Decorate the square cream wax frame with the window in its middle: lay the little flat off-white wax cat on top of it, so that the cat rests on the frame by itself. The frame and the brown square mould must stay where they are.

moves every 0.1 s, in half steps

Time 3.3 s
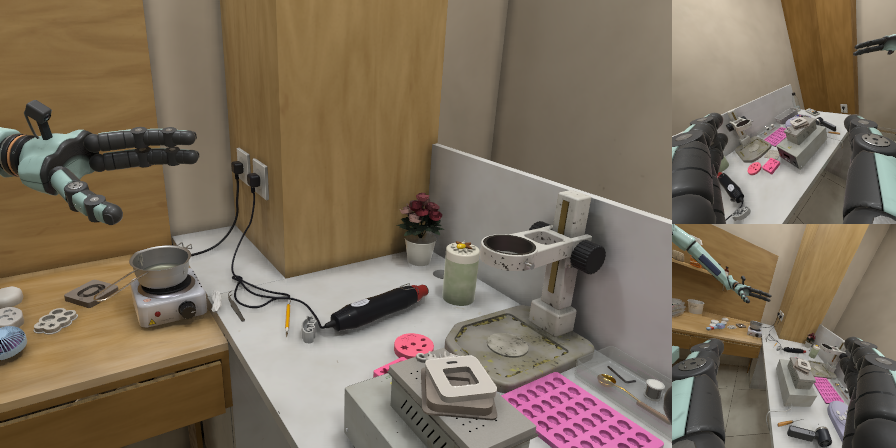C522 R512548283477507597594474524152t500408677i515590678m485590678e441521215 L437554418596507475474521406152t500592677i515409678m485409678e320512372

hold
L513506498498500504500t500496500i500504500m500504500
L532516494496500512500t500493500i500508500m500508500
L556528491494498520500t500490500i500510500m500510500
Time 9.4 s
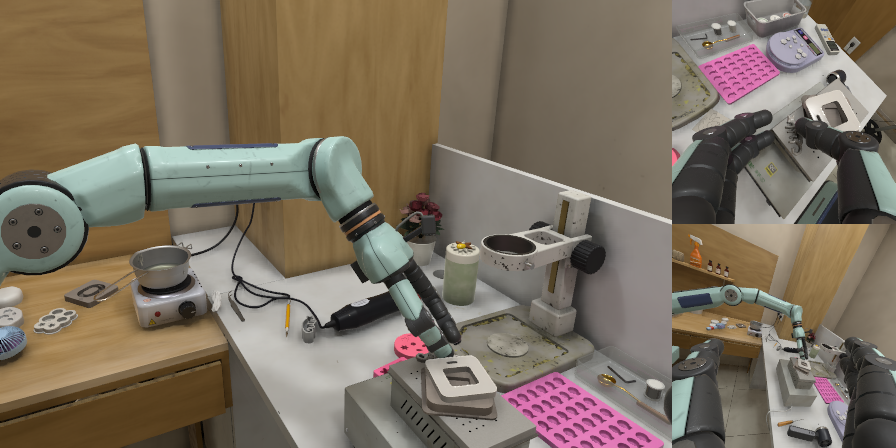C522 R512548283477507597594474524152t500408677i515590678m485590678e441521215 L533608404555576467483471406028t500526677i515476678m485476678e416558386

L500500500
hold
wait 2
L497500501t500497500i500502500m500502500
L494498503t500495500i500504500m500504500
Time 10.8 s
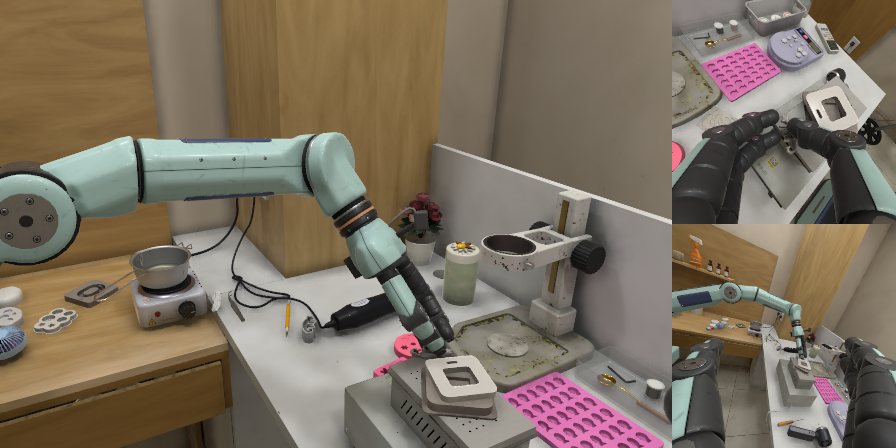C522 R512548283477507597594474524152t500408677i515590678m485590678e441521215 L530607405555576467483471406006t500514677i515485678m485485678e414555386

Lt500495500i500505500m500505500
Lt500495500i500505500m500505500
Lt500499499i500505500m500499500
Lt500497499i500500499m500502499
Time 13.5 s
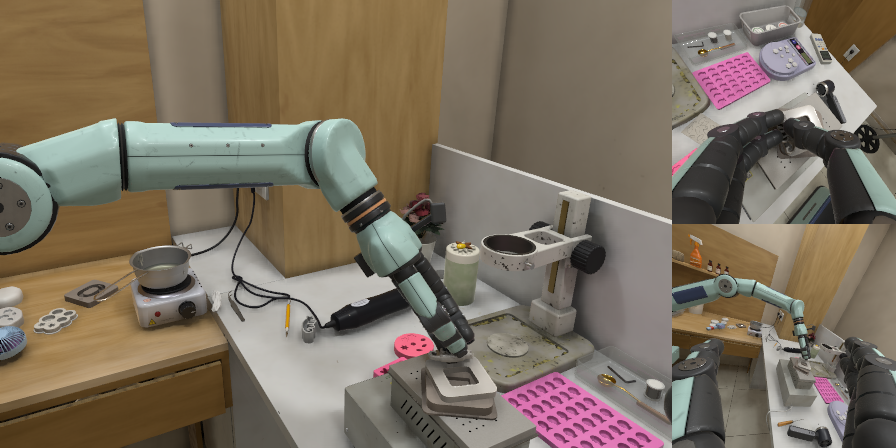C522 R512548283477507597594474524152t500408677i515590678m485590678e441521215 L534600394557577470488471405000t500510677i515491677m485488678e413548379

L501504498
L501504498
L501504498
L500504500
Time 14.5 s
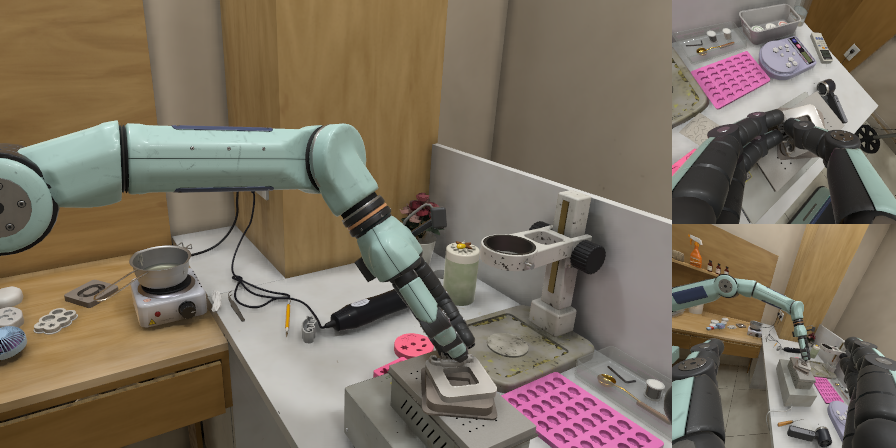C522 R512548283477507597594474524152t500408677i515590678m485590678e441521215 L534601394557577470488471405000t500511677i515491677m485487678e413549379

Li500499500
Lt500501500i500498500m500499500
Lt500502500m500498500
Lt500504500i500496500m500496500
Lt500509500i500494501m500495500
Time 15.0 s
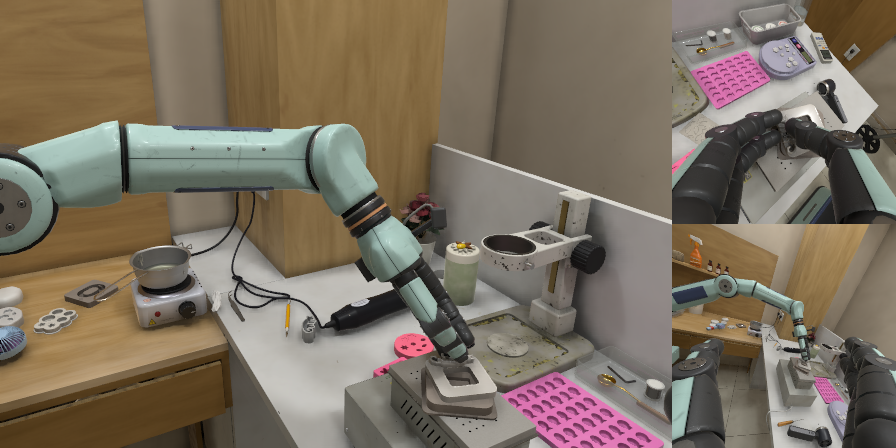C522 R512548283477507597594474524152t500408677i515590678m485590678e441521215 L534601394557577470488471405005t500514677i515488677m485484678e413549379

Lt500509500m500497500
Lt500506500m500499500
L498498499t500500499m500501500
L498490499t500498500
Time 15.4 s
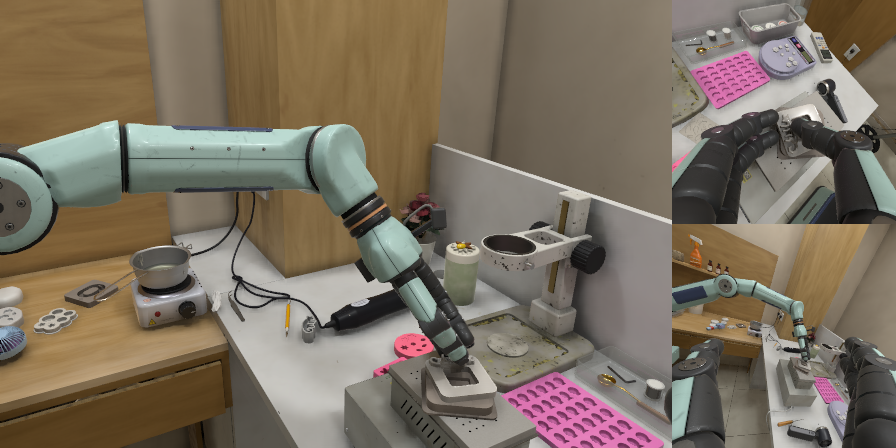C522 R512548283477507597594474524152t500408677i515590678m485590678e441521215 L534601394557577470488471405014t500520677i515484678m485483678e413548379

L500482500
L499470502i500499500
L494462503
L484448510
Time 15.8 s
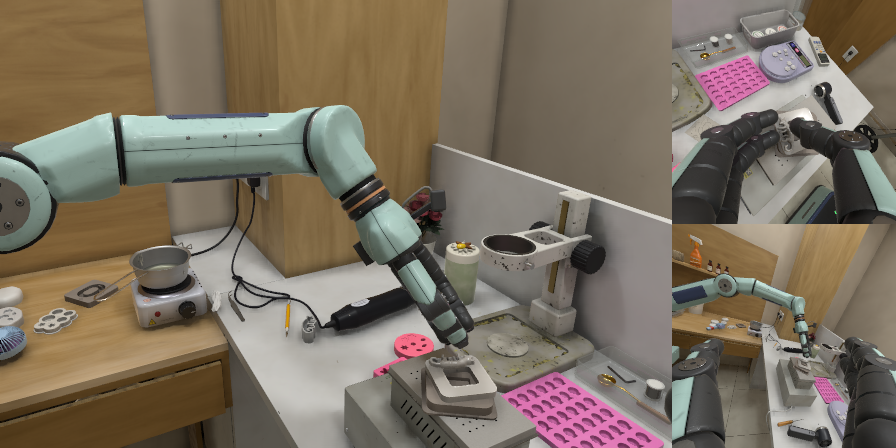C522 R512548283477507597594474524152t500408677i515590678m485590678e441521215 L533594394557577470488471405013t500519677i515483678m485483678e413548379

L470436514
L455430522
L442434529
L437438535
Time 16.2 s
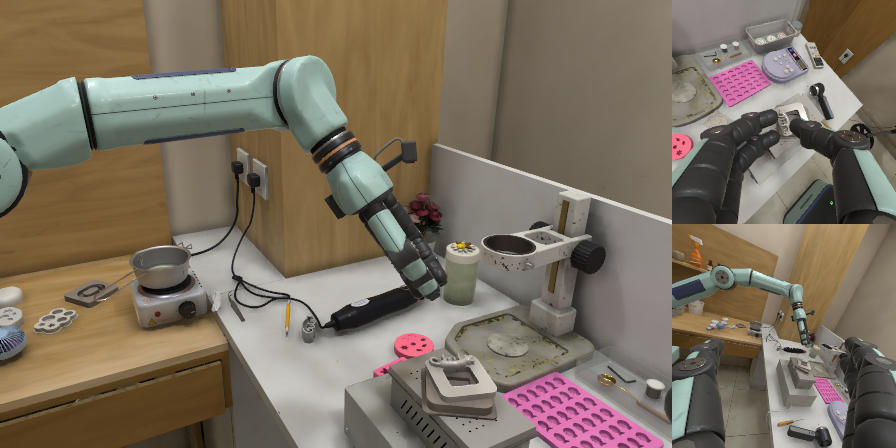C522 R512548283477507597594474524152t500408677i515590678m485590678e441521215 L523580399557576470488472405013t500519677i515483678m485483678e406541380

L437444535
L444456530
L455468522
L475484514
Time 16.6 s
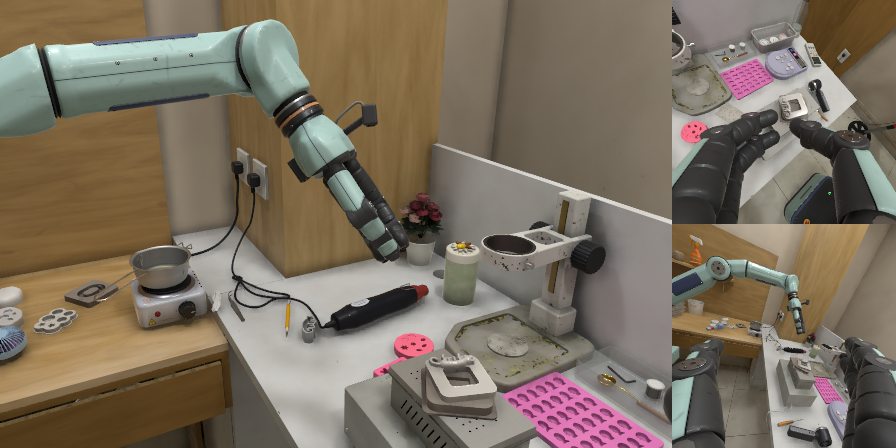C522 R512548283477507597594474524152t500408677i515590678m485590678e441521215 L512571405557576470488472405013t500519677i515483678m485483678e397534382

hold
hold
hold
hold
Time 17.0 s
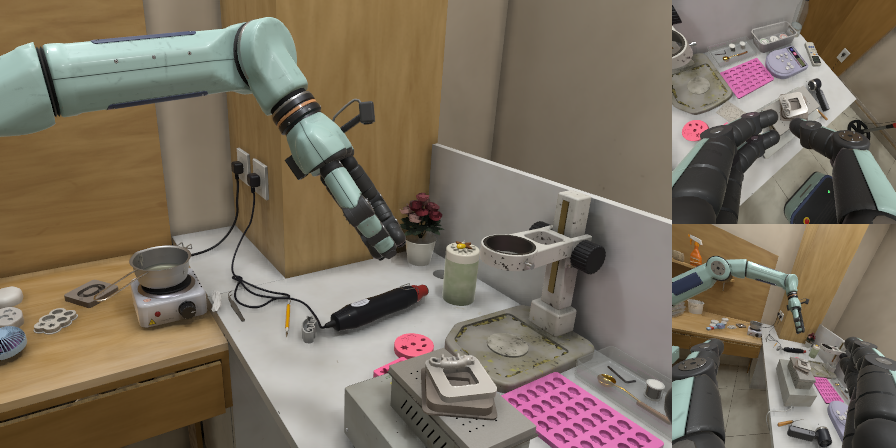C522 R512548283477507597594474524152t500408677i515590678m485590678e441521215 L512571405557577470488471405013t500519677i515483678m485483678e397534382

hold
hold
hold
hold
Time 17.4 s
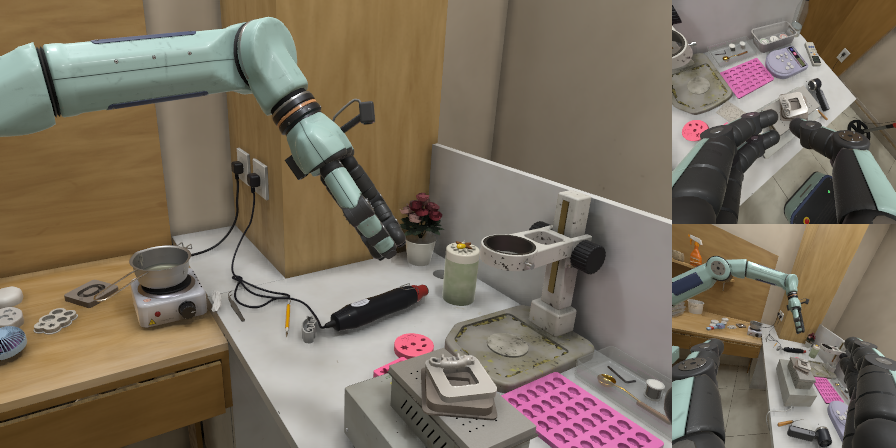C522 R512548283477507597594474524152t500408677i515590678m485590678e441521215 L512571405557577470488471405013t500519677i515483678m485483678e397534382

hold
hold
hold
hold
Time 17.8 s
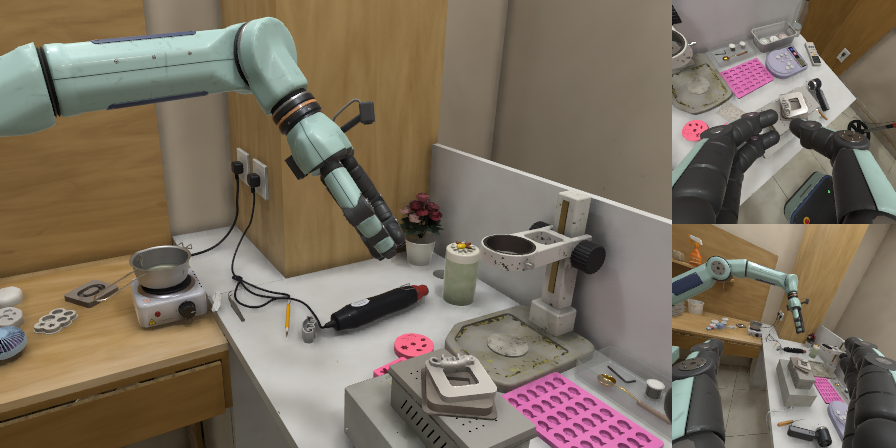C522 R512548283477507597594474524152t500408677i515590678m485590678e441521215 L512571405557577470488471405013t500519677i515483678m485483678e397534382

done
